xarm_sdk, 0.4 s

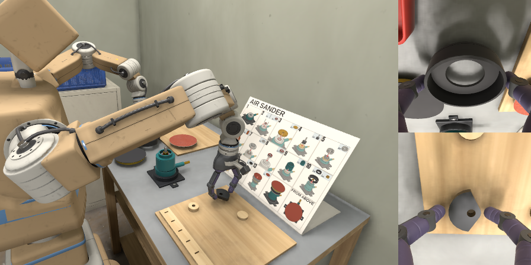R 486 -245 31, -1 0 -100, -100 2 1, 47, tips 0 -32 146, 0 32 147. L 428 218 39, 0 -34 -94, 100 -1 1, 88, tips 0 54 146, 0 -51 147. Base. Camera 39 -721 524, 53 74 -41, 83 -56 5
right.set_servo_cartesian([486.3, -244.7, 31.3, 179.6, 0.2, -90.9])
right.set_gripper_position(319)
right.move_thumb(0.0, -32.1, 145.7)
right.move_index(0.0, 31.8, 146.5)
left.set_servo_cartesian([427.6, 217.8, 38.8, 179.7, 20.1, 89.4])
left.set_gripper_position(595)
left.move_thumb(0.0, 53.6, 146.3)
left.move_index(0.0, -51.3, 146.8)
base.move(0.0, 0.0, 0.0)

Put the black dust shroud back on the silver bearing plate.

right.set_servo_cartesian([486.2, -244.9, 31.4, 179.6, 0.2, -90.9])
right.move_thumb(0.0, -32.3, 145.8)
right.move_index(0.0, 32.4, 146.4)
left.set_servo_cartesian([420.6, 174.0, 115.0, 179.8, 20.1, 89.4])
left.set_gripper_position(497)
left.move_thumb(0.0, 37.7, 146.2)
left.move_index(0.0, -29.1, 145.6)
base.move(0.1, 0.1, 0.0)
